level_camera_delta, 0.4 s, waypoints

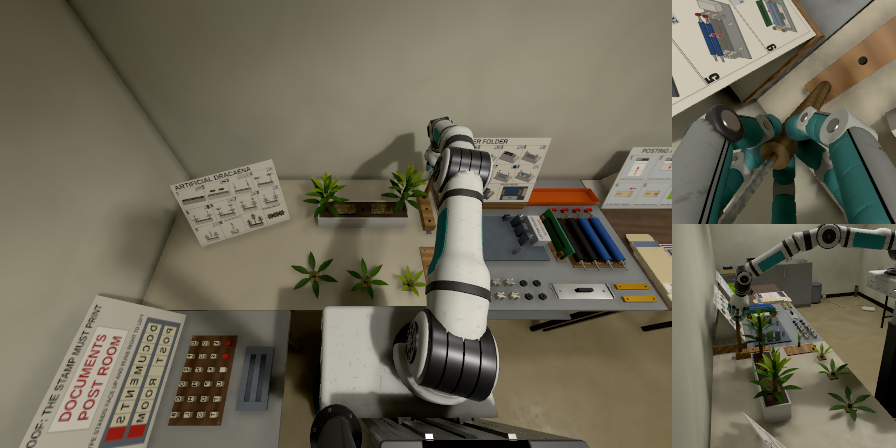R 440 800 798, 32 93 19, -94 30 13, 18, tips 0 -17 146, 15 -5 146, 10 14 146, -10 13 146, -17 -6 147. Base. Head 0 57. Camera 1049, 0 84 54, 100 0 0

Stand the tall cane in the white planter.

R480395507500500500485t500512493i484506490m489484489r510485490l518507489 B500500500
